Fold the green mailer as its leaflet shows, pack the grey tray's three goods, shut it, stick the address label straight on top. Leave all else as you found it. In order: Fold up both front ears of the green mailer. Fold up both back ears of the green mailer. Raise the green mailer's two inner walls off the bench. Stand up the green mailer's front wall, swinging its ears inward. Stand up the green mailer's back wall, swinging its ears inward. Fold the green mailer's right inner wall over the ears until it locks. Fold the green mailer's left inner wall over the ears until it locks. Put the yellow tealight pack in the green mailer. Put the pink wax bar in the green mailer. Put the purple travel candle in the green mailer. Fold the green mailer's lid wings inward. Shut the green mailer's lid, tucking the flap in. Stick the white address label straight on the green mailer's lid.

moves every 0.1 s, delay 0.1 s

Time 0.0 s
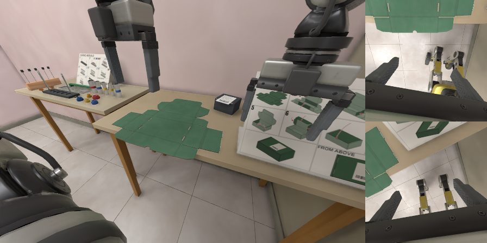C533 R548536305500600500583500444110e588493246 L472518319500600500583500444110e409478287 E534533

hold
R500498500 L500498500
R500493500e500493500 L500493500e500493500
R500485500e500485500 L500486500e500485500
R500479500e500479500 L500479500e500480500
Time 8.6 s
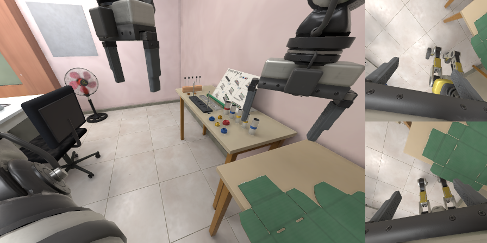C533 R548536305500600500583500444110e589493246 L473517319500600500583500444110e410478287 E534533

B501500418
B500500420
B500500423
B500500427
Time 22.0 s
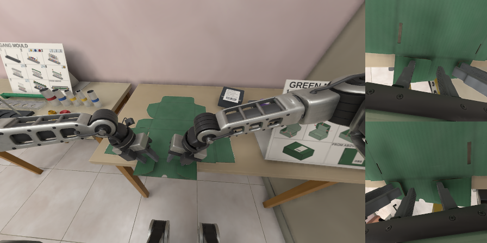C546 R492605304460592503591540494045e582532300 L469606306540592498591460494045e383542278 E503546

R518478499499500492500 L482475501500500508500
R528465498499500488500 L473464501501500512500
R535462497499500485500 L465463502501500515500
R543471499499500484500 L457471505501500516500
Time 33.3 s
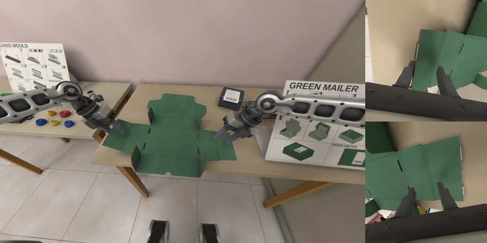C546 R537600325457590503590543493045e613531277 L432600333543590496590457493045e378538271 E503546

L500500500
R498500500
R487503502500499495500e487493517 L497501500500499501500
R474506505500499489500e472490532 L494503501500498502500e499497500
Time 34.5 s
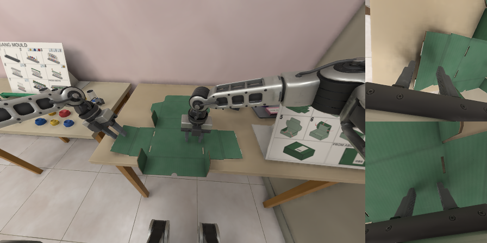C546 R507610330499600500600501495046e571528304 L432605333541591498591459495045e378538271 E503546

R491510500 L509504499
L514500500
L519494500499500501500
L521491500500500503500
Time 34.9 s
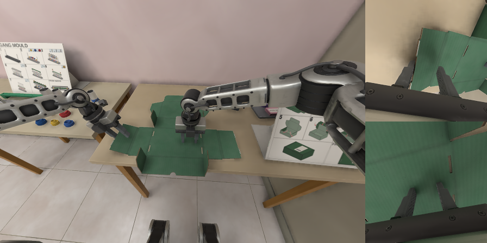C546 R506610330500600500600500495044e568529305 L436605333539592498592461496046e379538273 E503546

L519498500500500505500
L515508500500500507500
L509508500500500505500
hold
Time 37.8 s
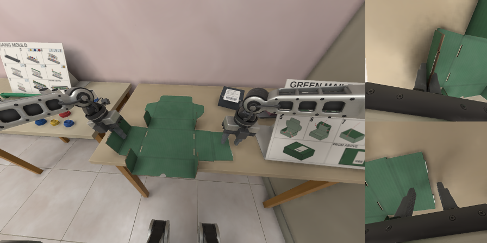C546 R546609325491600501599509494045e605526286 L434606332531595498595468494002e379538274 E503546

R488510502
R485504501
R485503501
R489499500
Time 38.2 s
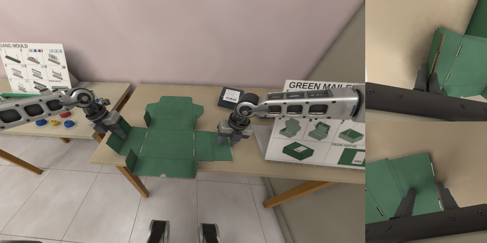C546 R543611326493600500600507493047e602527289 L434606332531595498595469494002e379538274 E503546

R490489500501499508500
R489477501501499514500
R488474501501500516500
R487479501501500516500 L505500499
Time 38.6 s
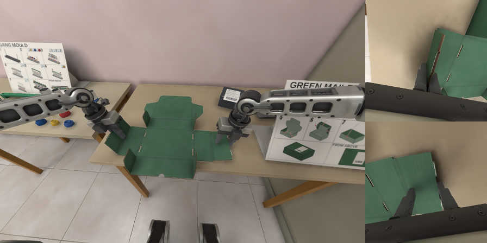C546 R541604326480598501598520493047e606526285 L433606332530595498595470494002e379537274 E503546

R485487501501499516500
R482493501501499514500
R479496501501500506500
R481497500500500499500
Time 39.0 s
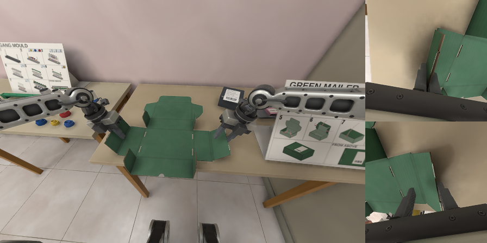C546 R536600327465594502594535494046e608528283 L433606332531595498595469494002e379538274 E503546

R489504500500500497500
R499513500
R504517499500500499500
R505516499e499504501
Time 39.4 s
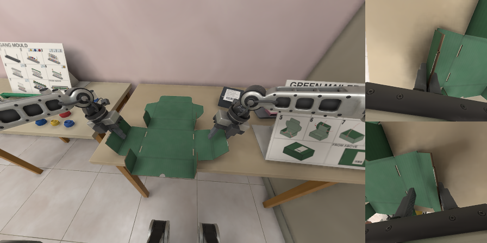C546 R533603327469595502595532494046e606529285 L434606332531595498595469494002e379538274 E503546

R502510500
hold
hold
hold
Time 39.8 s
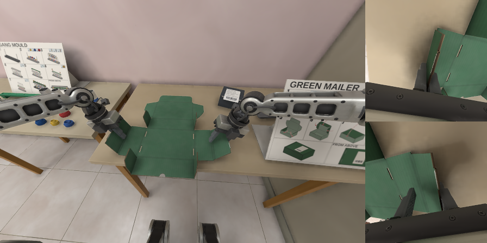C546 R534606326469595502595531494046e606529285 L434606332531595498595469494002e379537274 E503546

R499500500500500500460
R499500500500500500460
R499500500500500500462
hold
hold
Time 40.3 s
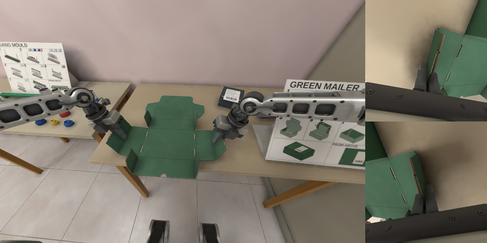C546 R533606326468595502595532494002e606529285 L435606332532595498594468493002e379538274 E503546

hold
R500493501500500498500 L498493501500500503500
R494480501500500496500 L500480501500500505500
R487471501500500493500 L507470500500499507500
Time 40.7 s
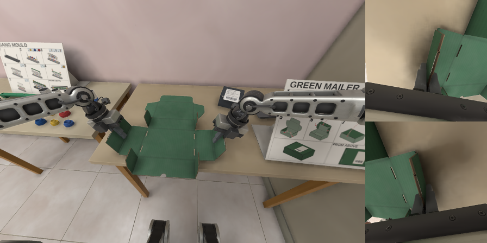C546 R532602326470596502595530494002e605527286 L435602332529596498596471494002e379536274 E503546

R480469501500500492500 L517468499500500507500
R474472501499500493500 L526472499500500507500
R469476502499499492500 L531478498500500508500e516491524
R466483502500499491500e460482522 L534484498500500509500e519490528
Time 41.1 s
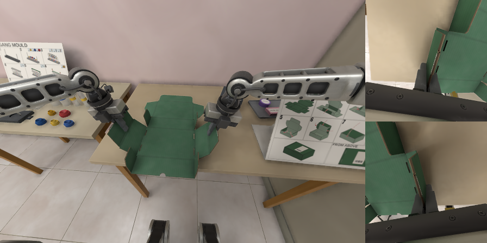C546 R522591327483599501598517493002e594519294 L444590332517599499598483494002e384533281 E503546

R466489502500500491500e457485520 L534491498501500509500
R474495501500500493500 L526496498500500506500
R487498501 L513498500500500502500
L504499500500500500500
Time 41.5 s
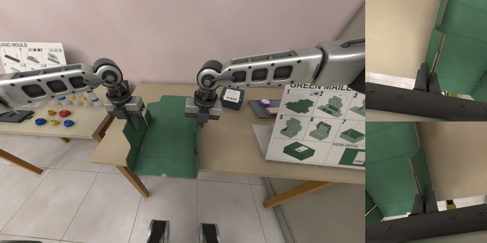C546 R512588328494600500600506493002e580515300 L454588331507600500600493494002e391530290 E503546

hold
hold
hold
R515493499500499504540 L495498500500500498534
R531486498501499508540 L488495501499500497500
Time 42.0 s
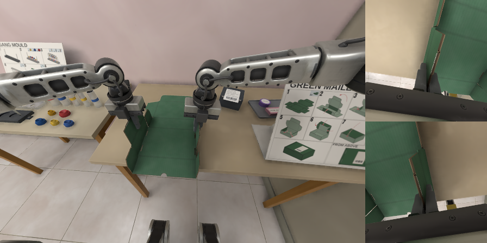C546 R513587328493600500600507494005e583515298 L454588331507600500600493493002e391530289 E503546

R539479497501500509540 L482492501499500495500
R535477497500502508524 L478490501500500494500
R514479499496510504500 L476491501500500493500
R491483500491519501500 L477491501499500493500
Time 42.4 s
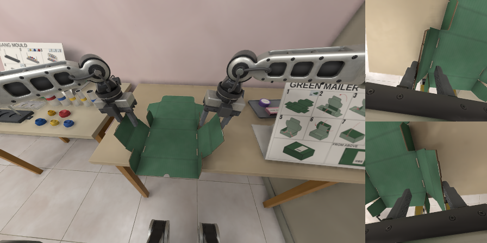C546 R527579327480598501598520491066e599514289 L446584332514599499599485494036e384530282 E503546

R478491500489526503500e483492510 L479488502
R475499500488529506500 L483484501
R475503501488530508500 L494483495500500504500
R474504501489530508500 L504487488499500508500
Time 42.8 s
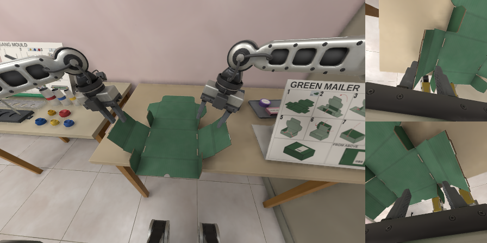C546 R518575327473596493585520451066e593513293 L438578332519598498598481494036e381528278 E503546

R474503501489530508500 L510496482498500507500
R474502502489530509500 L513504479497500505500
R474503502489530509500 L513508477496500504500
R474503502489530508500e493500504 L513508477496500503500
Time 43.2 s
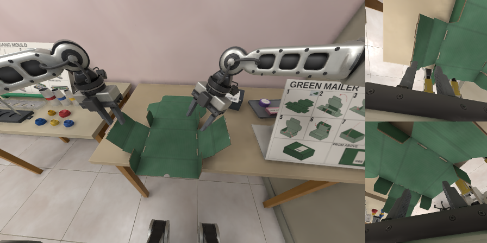C546 R505577327456590494547517413066e591516295 L443578323509599494599491494036e382528280 E503546

R475503502489530508500 L513508477496501503500
R475503503489529508500 L513508477497501503500
R473510503490526508500 L513508477497500503500
R470519503492522506500 L513508477496500503500
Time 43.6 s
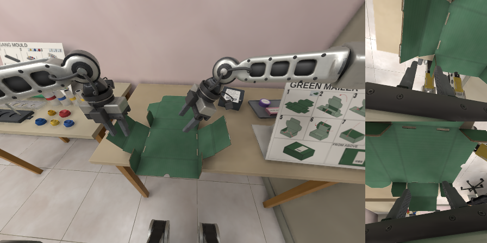C546 R496578329446584500510506401066e587516297 L448581314505599490600495494036e384529282 E503546

R469531503495513503500 L511510478496500503500e504501506
R469539503 L509512479e503501503
R472539502 L505512484499500501500
R477534501 L501511488
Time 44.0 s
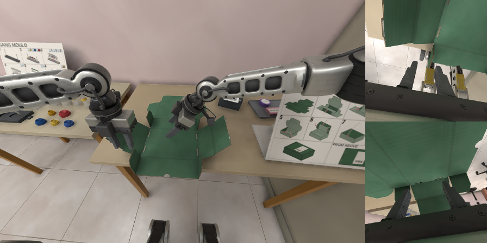C546 R482593329443582503494499400066e575523303 L452585304501599486600498494036e385530283 E503546

R487520501 L500507494
L500502498
hold
hold
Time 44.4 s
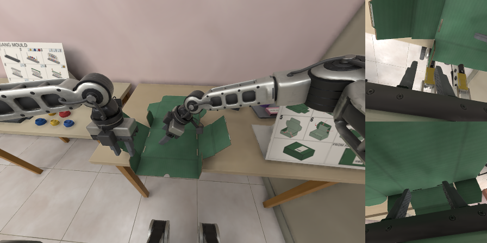C546 R477600330443582503494500400066e571526304 L452588302501599486600498494036e385530283 E503546

R504512500 L503511500
R507524500 L507522500
R509530500e502514499 L509526500
R508527500 L509524500
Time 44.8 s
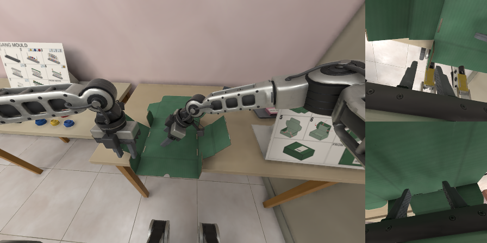C546 R480608330443582503494500400066e571531303 L455595302501599486600498494036e387534285 E503546

R505517499 L505515499
L501506500
hold
hold
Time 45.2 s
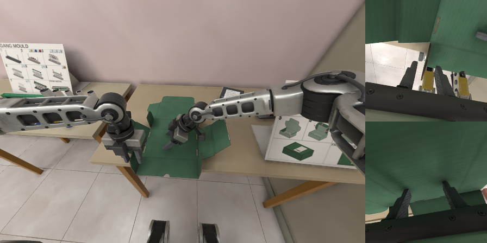C546 R480609330441581504494500400066e572533304 L456599302501599486600498494036e388536286 E503546

hold
hold
L500500502
L500500503
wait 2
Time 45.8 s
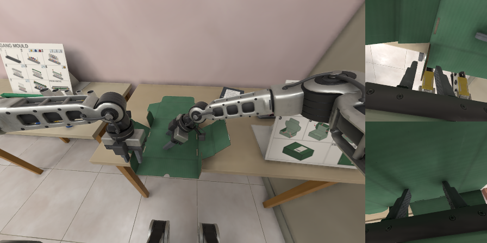C546 R480609330441580504494500400066e572533304 L456599303501599486600498494036e388536286 E503546

hold
L500500501500500500464
hold
hold
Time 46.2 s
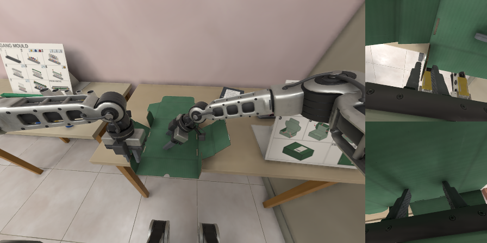C546 R480609330441580504494500400066e572533304 L456599303501599486600498494002e388536286 E503546

hold
L500499506497500500500
L500495515493500501500
R504514498 L501493524492499501500
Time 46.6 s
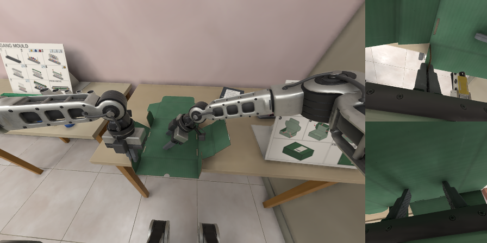C546 R481609331441580505493500400066e573533304 L456598305500597477600499493002e390536288 E503546

R503514496 L502494530493499501500
R502514493 L503497532494498500500
L503502534494497500500
L503509534494496501500
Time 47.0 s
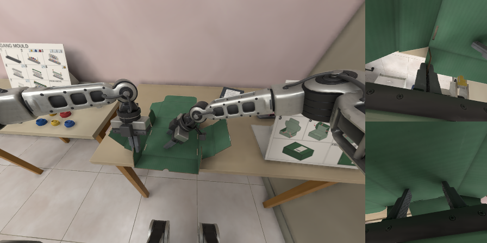C546 R481609332441581505492501400065e573533304 L457597315498592461600498492003e398537296 E503546

R501514491 L502516532495497501500
L502521528495497501500
R500514490 L501525523495497502500
R502504490499498498500 L501523516497498502500
